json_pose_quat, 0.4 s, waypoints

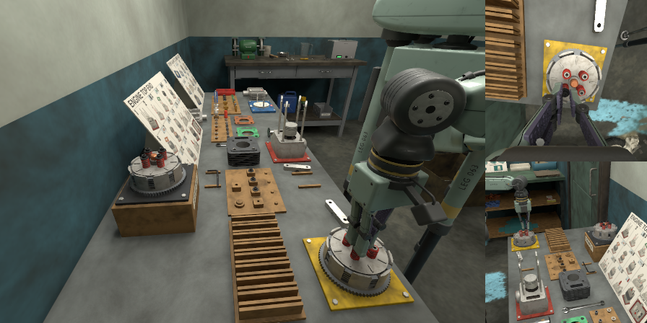R 555 50 107, 0 0 -100, -87 49 0, 12. Base. Camera 903 116 431, -58 -64 -51, -75 67 1
{"arm": {"position": [0.555, 0.050, 0.107], "rotation": [0.001, -0.504, 0.864, 0.002], "gripper": 0.012}, "base": [0.000, 0.000, 0.000]}

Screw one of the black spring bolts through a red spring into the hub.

{"arm": {"position": [0.555, 0.048, 0.107], "rotation": [0.000, -0.840, 0.543, 0.002]}}
